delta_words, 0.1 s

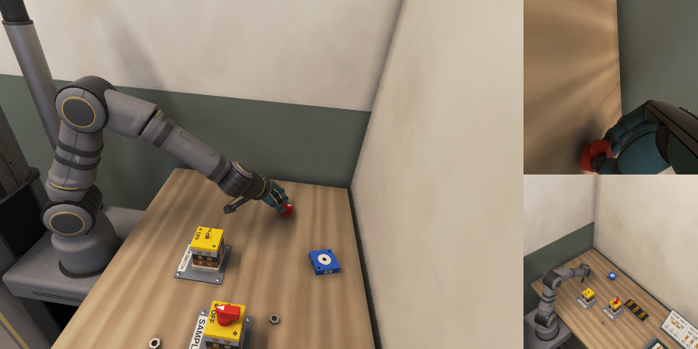R 88 530 618, 65 76 -8, 12 0 99, 9, tips 12 28 104, 17 49 104, 3 51 104. Base. Camera 1402, 3 57 82, 100 -6 0

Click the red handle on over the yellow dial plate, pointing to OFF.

R right 1 down 6 near 1 tipaway 1 tipleft 1 close 9t501517494i500488495m501494497 B500500500
